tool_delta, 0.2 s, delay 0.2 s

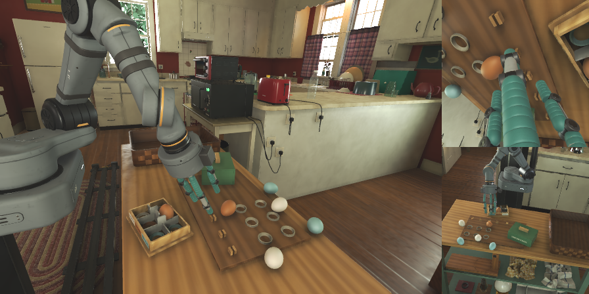R -27 346 517, 32 90 30, -68 44 -60, 63. Base. Camera 434, 1 35 94, 100 -4 0

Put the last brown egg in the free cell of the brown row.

R524471526526490483500
